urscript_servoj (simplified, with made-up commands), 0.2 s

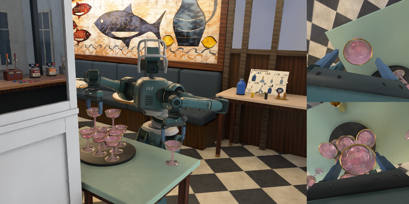R joints 110 12 -91 69 -72 100 -122, 508 -31 1101, -1 0 -100, 1 -100 0, 92. L joints 101 93 -91 126 -85 98 94, 313 395 986, 1 0 -100, 88 -48 0, 110. Torso joints 371. Base. Camera 1434 1163 1512, -75 -61 -23, -63 77 2
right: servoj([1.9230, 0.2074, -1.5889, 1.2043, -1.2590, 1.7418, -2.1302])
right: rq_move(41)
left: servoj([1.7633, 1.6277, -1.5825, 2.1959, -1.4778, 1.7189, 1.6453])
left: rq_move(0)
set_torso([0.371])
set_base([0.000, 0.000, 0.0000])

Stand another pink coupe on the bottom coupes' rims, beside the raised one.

right: servoj([1.9154, 0.2141, -1.5905, 1.2342, -1.2613, 1.7294, -2.1096])
right: rq_move(54)
left: servoj([1.7379, 1.6336, -1.6001, 2.2014, -1.5022, 1.6836, 1.6422])
set_base([0.000, 0.000, -0.0001])
